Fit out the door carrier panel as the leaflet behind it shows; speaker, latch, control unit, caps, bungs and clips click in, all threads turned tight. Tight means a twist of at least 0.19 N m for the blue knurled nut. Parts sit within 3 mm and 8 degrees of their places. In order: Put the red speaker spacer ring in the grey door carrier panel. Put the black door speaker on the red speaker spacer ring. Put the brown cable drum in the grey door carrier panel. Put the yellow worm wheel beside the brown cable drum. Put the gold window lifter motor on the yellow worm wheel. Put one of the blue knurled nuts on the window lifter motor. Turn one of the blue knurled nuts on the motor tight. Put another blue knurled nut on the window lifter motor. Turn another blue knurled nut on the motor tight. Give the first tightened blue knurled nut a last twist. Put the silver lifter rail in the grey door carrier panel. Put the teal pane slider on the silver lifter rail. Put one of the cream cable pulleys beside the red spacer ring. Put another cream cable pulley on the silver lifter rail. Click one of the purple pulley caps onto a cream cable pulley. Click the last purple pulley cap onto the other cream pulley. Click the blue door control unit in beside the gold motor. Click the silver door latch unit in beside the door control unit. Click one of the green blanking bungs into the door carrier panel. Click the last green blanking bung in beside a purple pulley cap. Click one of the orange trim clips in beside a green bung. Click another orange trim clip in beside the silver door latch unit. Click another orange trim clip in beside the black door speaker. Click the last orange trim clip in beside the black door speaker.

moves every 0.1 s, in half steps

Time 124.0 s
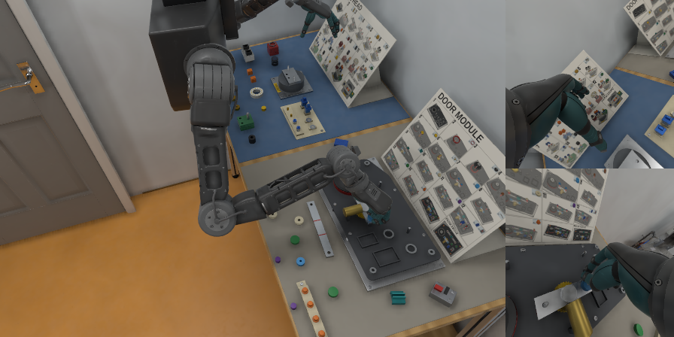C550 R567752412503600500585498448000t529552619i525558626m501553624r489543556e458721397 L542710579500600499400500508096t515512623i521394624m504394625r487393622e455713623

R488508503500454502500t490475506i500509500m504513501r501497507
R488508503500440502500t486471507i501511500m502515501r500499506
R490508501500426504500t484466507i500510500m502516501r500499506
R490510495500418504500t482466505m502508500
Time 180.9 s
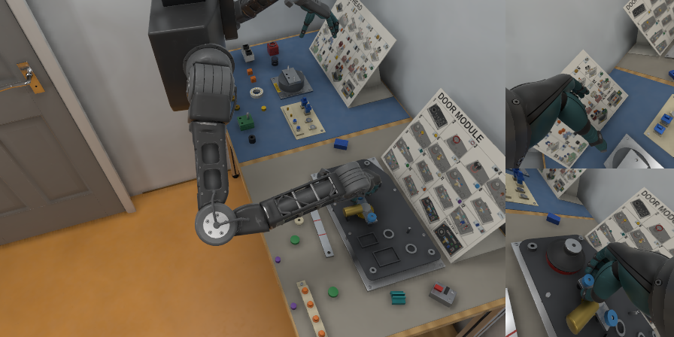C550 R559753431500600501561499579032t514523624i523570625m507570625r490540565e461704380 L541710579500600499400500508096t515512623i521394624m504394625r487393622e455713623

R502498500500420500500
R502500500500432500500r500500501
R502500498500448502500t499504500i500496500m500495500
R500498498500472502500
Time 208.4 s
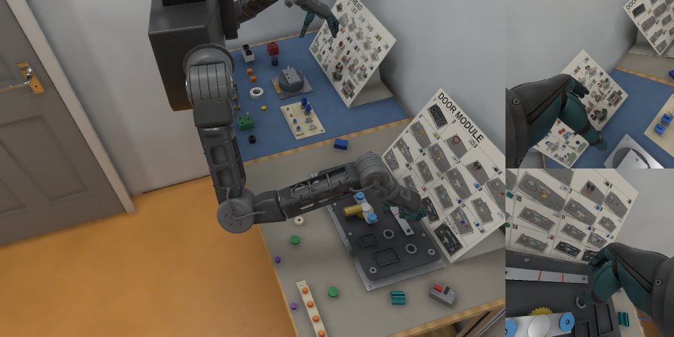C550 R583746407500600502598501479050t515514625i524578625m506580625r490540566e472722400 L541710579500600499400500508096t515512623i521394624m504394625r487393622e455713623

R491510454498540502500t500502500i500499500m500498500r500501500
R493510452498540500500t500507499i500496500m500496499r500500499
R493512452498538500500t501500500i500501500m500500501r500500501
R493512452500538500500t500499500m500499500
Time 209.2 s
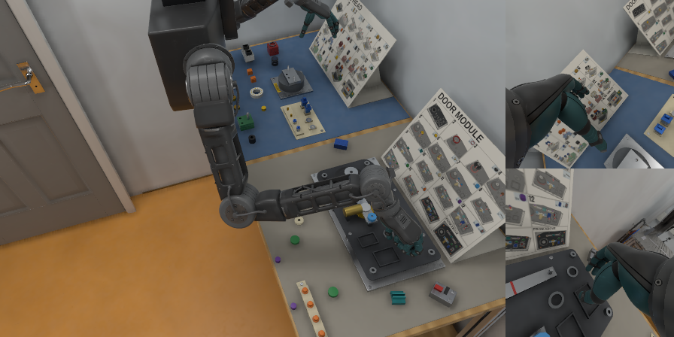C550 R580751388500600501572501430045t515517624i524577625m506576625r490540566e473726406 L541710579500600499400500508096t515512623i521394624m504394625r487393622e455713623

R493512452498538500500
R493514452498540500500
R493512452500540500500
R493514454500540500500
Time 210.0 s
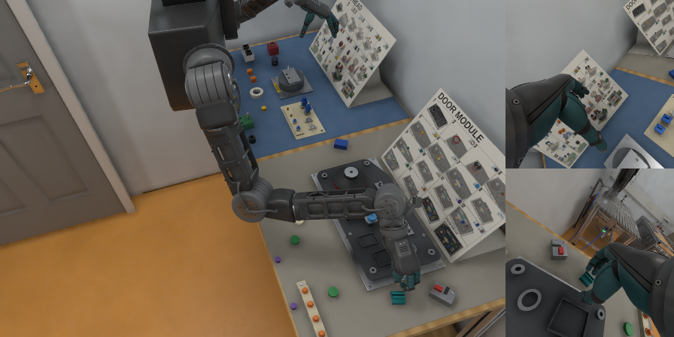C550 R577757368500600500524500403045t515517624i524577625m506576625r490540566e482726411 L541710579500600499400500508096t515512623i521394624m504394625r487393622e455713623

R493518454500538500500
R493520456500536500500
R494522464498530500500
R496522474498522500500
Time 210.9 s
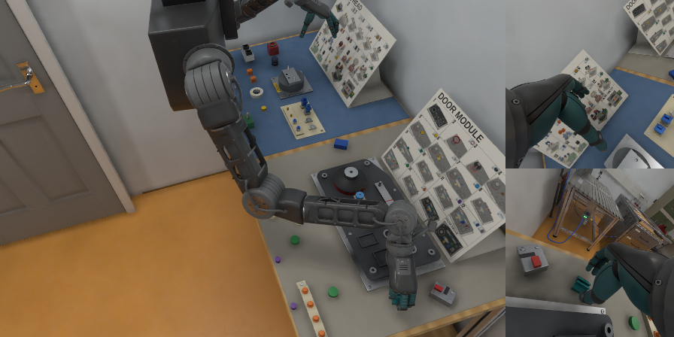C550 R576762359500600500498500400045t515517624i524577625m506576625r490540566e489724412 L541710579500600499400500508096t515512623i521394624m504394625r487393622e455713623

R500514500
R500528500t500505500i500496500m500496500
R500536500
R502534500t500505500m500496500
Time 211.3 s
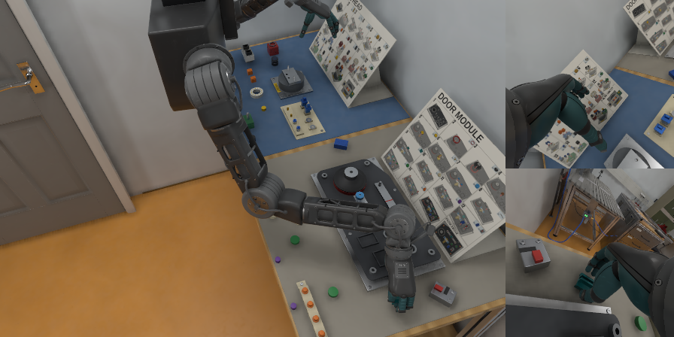C550 R576768359500600500498500400038t515521624i524574625m506573625r490540566e489724413 L541710579500600499400500508096t515512623i521394624m504394625r487393622e455713623

R500520500t500504500i500496500m500496500
Rt500504500m500496500
Rt500504500i500496500m500496500
Rt500504500i500497500m500496500
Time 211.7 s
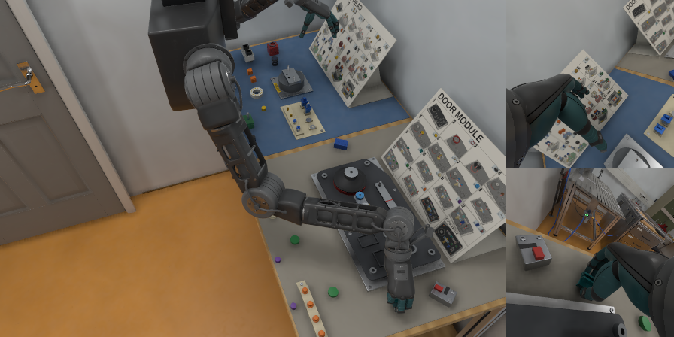C550 R576769359500600500498500400031t515524625i524570625m506569625r490540566e489724413 L541710579500600499400500508096t515512623i521394624m504394625r487393622e455713623

Rt500499500i500497500m500501500
Rt500504499i500500501m500499499
Rt501512497i500497499m500495498r500500498
Rt501521494i499493498m500491497r500500497
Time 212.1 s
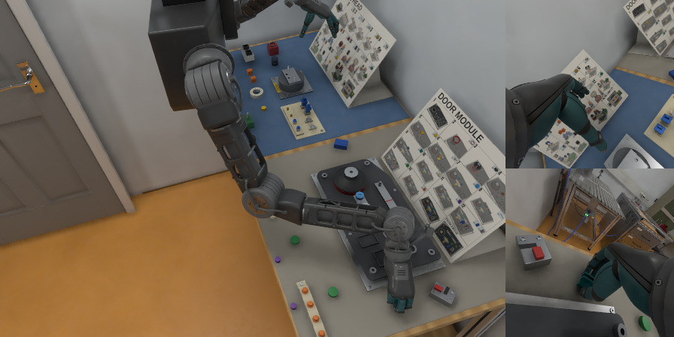C550 R576769359500600500498500400029t516525624i524570625m506569625r490541566e489724413 L541710579500600499400500508096t515512623i521394624m504394625r487393622e455713623

R500496500t502522494i499490497m500489497
R502478504500498500500t501520494r500500497
R502458508500492500500r500500497
R503446520500482498500
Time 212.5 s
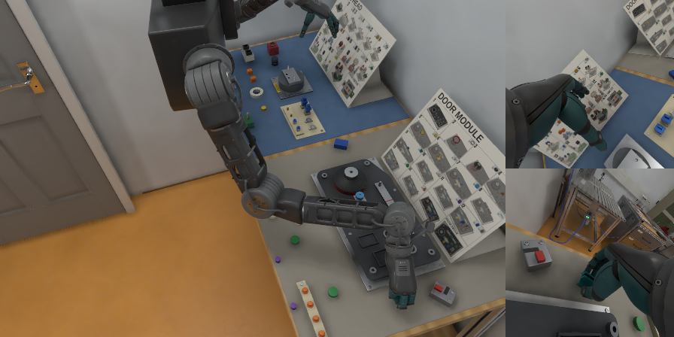C550 R576764360500600500502500400028t515527624i524569625m506569625r490541562e489724413 L541710579500600499400500508096t515512623i521394624m504394625r487393622e455713623

R502446534502472498500r500500497
R503458544502466496500e465508492
R505468546502462496500
R505476546500462496500m499489496r500501497
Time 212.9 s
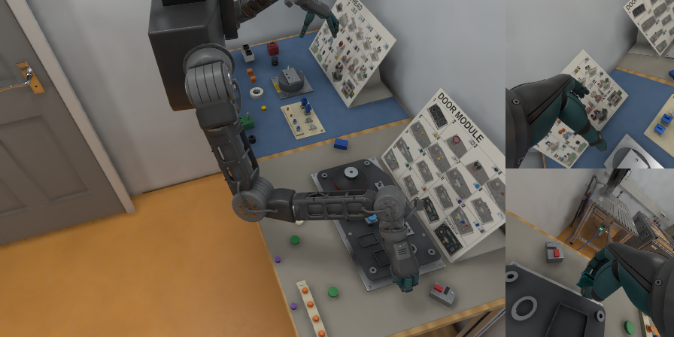C550 R577755369503600501526500403028t515527624i524569625m506569625r490541559e482726411 L541710579500600499400500508096t515512623i521394624m504394625r487393622e455713623

R507480546500462496500
R507488546500462496500
R505490546500462496500r500501499
R505492546500462496500
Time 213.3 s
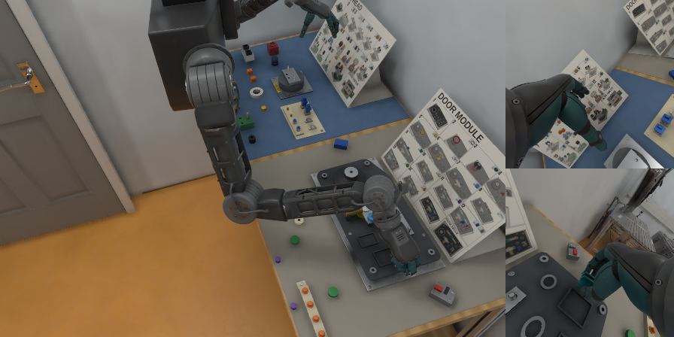C550 R578753378505600501550499414028t515527624i524569625m506569625r490542557e476727411 L541710579500600499400500508096t515512623i521394624m504394625r487393622e455713623

R505492546500462496500
R507494544500462496500
R505496544500464494500
R505498544500464494500
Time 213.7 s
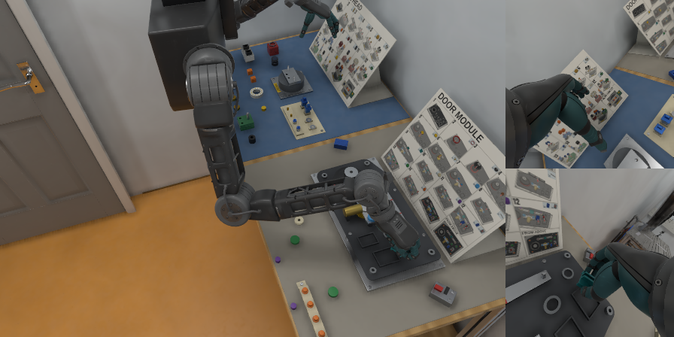C550 R579752387508600503571496430028t515527624i524569625m506569625r490542556e470727409 L541710579500600499400500508096t515512623i521394624m504394625r487393622e455713623

R505500544500464496500
R507498544498462496500e479492479
R505498544498464494500e479490479
R505498544498464494500
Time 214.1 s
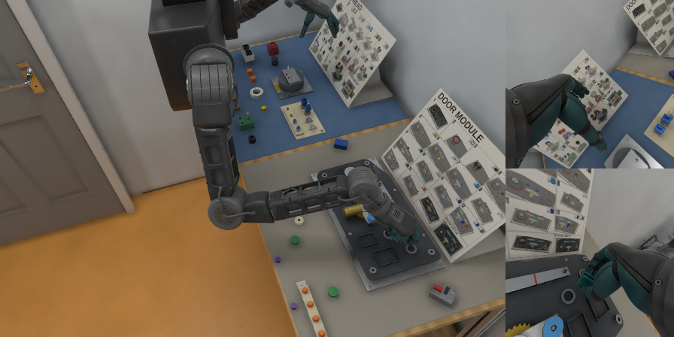C550 R580751396511599503586492450028t515527624i524569625m506569625r490542556e466726406 L541710579500600499400500508096t515512623i521394624m504394625r487393622e455713623

R505500544498464496500
R505500544498464496500
R505500544498464494500
R505500544498464494500
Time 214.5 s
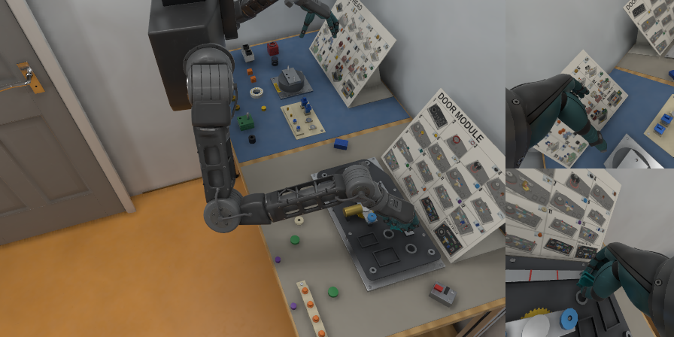C550 R581751404513599504595489471028t515527624i524569625m506569625r490542556e463724402 L541710579500600499400500508096t515512623i521394624m504394625r487393622e455713623

R505502544498464494500
R506502542498464494500
R504504542496464494500
R504504542496464494500
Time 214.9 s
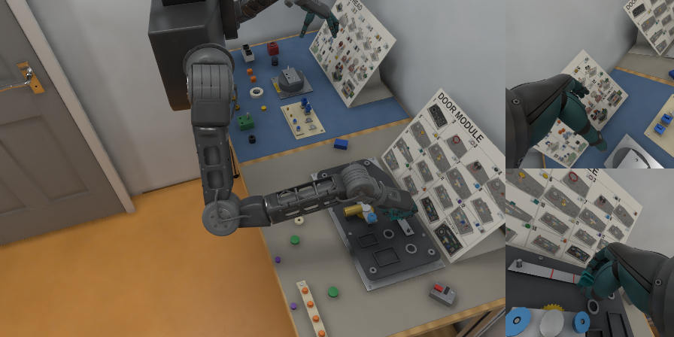C550 R582752414516599505599484499028t515527624i524569625m506569625r490542556e462721398 L541710579500600499400500508096t515512623i521394624m504394625r487393622e455713623

R505506544496464494500
R506508542496466494500
R506512540496468496500
R504516532498474496500
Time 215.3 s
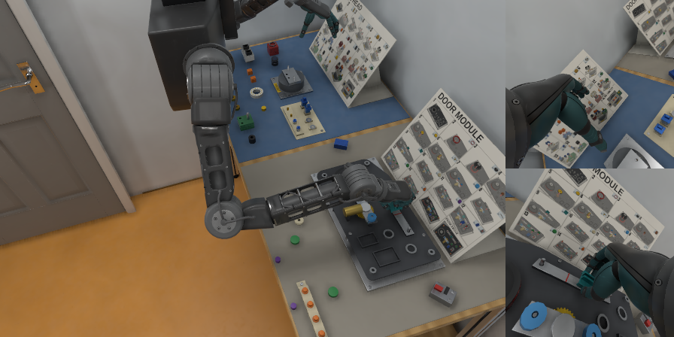C550 R584754423518598505596482523028t515527624i524569625m506569625r490542556e464718394 L541710579500600499400500508096t515512623i521394624m504394625r487393622e455713623

R501520522498482498500
R501516512500490498500
R500506504
hold
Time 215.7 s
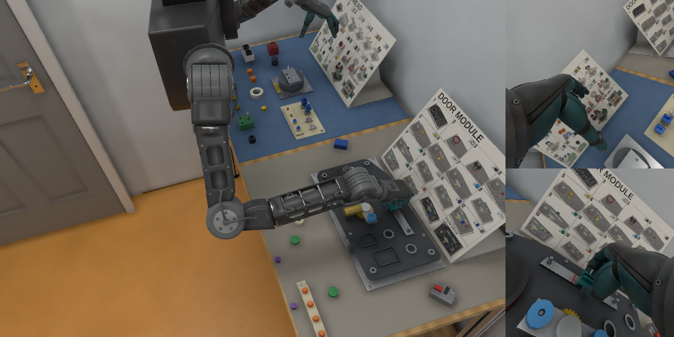C550 R584756425519598506594480529028t515527624i524569625m506569625r490542556e465717393 L541710579500600499400500508096t515512623i521394624m504394625r487393622e455713623

hold
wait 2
R500508500498500498500
R498514500496498496500
R498514502
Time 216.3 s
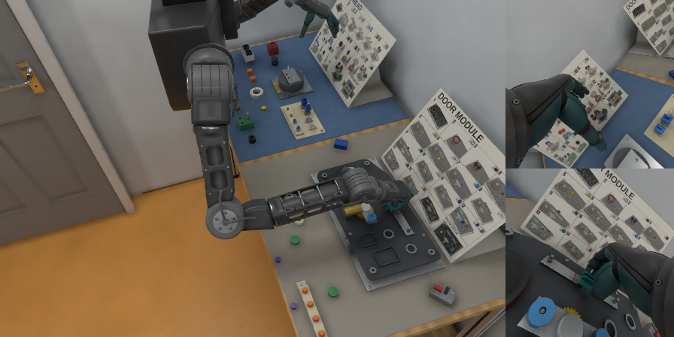C550 R584758425520598505593480530028t515527624i524569625m506569625r490542556e464718393 L541710579500600499400500508096t515512623i521394624m504394625r487393622e455713623

R500508500
R504502500
R506500502
R508500504497500510500
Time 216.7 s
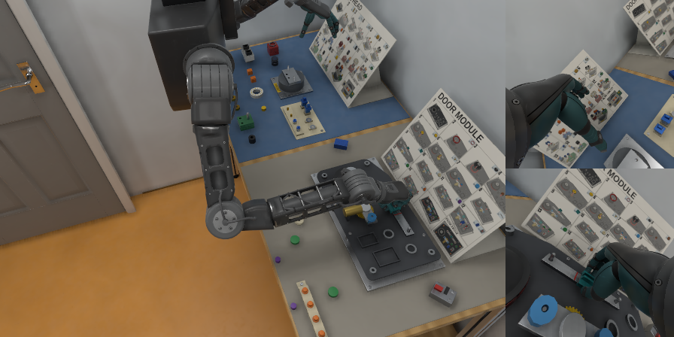C550 R584759425520598505593479530028t515527624i524569625m506569625r490542556e465718393 L541710579500600499400500508096t515512623i521394624m504394625r487393622e455713623

R508502502493500520500
R510500501491500525500
R508502502493500524500
R502506502497500516500
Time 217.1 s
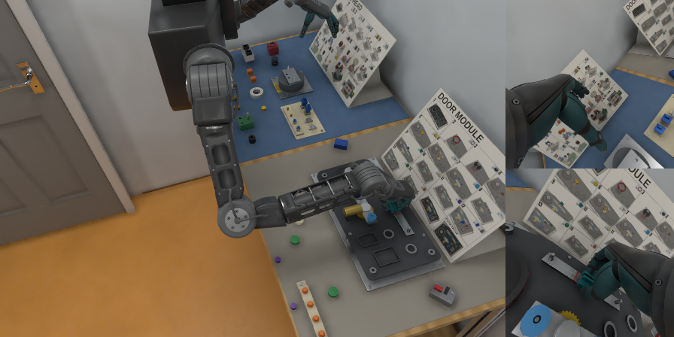C550 R585759425505600500595495531028t515526624i524569625m506569625r490542556e473717393 L541710579500600499400500508096t515512623i521394624m504394625r487393622e455713623

R500508500
hold
hold
hold
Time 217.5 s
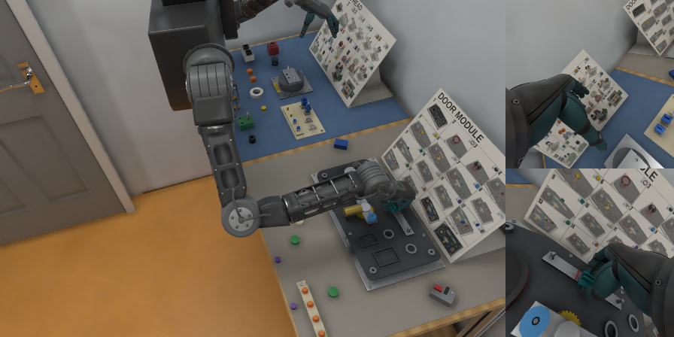C550 R585760425502600500595498531028t515526624i524569625m506569625r490542556e474717393 L541710579500600499400500508096t515512623i521394624m504394625r487393622e455713623

Rt501510498i499495499m500494498
R500498500t500501500i500500501m500499500
Rt500498500i500502500m500502500
Rt500496500i500504500m500504500
Rt500493500i500506500m500506500r500499502
Ri500506500r500499505
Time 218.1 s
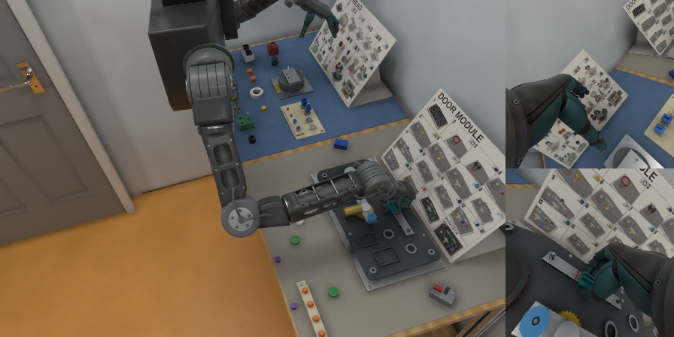C550 R585760425502600500595498531034t515523624i524572625m506572625r490542556e474717393 L541710579500600499400500508096t515512623i521394624m504394625r487393622e455713623

Ri500502500r500498506
R500496500r500499506
R498478500r500499505
R500456500
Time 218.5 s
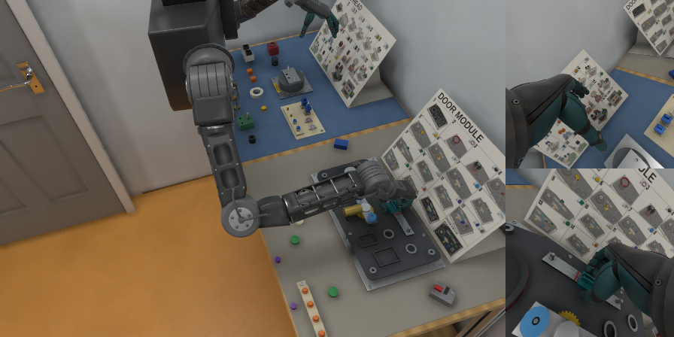C550 R585759425502600500595498531043t515518624i524576625m506576625r490540564e474716393 L541710579500600499400500508096t515512623i521394624m504394625r487393622e455713623

R500428498
R502412500
R500418500
R500440500
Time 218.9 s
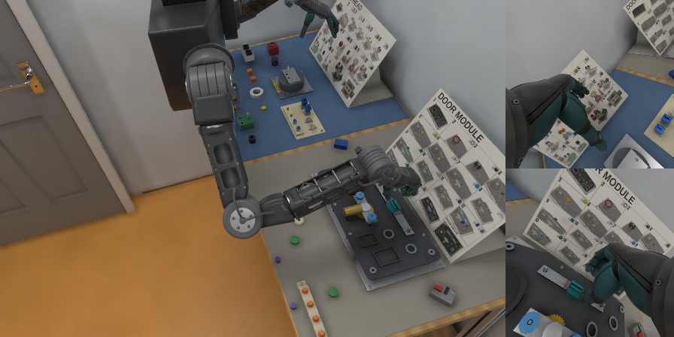C550 R585743425502600499595498531043t515518624i524576625m506576625r490540566e477713389 L541710579500600499400500508096t515512623i521394624m504394625r487393622e455713623

R498468502
hold
hold
hold
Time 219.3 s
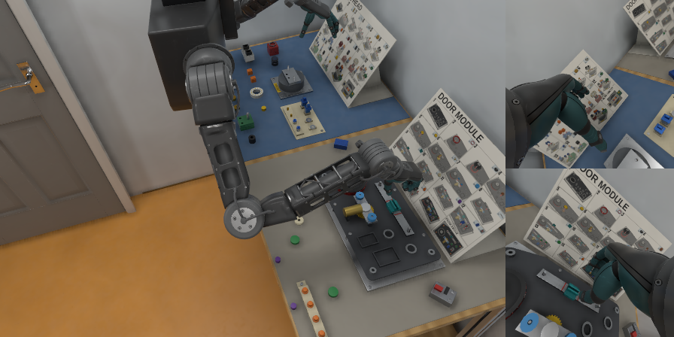C550 R585739425502600500595498531043t515518624i524576625m506576625r490540566e478712389 L541710579500600499400500508096t515512623i521394624m504394625r487393622e455713623

B496499500
B485497500
B469495500
B454492499
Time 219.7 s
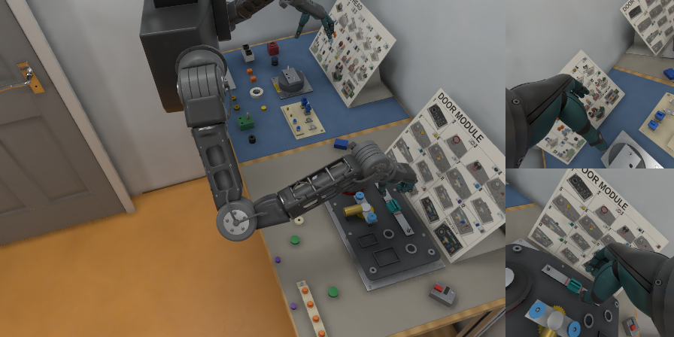C550 R578739423502600500595498531043t515518624i524576625m506576625r490540566e473712387 L534710577500600499400500508096t515512623i521394624m504394625r487393622e450713621

B445490499
B442490499
B444491500
B452491500
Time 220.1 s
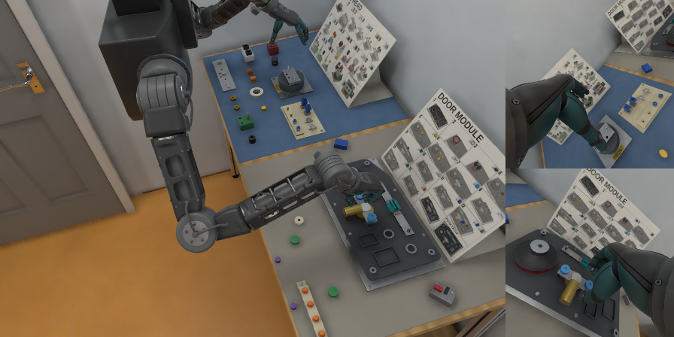C550 R554739416502600500595498531043t515518624i524576625m506576625r490540566e450712381 L511710570500600499400500509096t515512623i521394624m504394625r487393622e428713615

B464493500
B481497499
hold
hold
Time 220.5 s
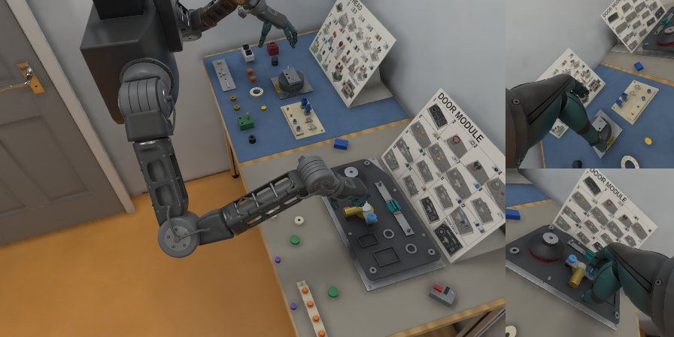C550 R547739414502600500595498531043t515518624i524576625m506576625r490540566e440712378 L504710568500600499400500509096t515512623i521394624m504394625r487393622e418713612

hold
hold
hold
hold
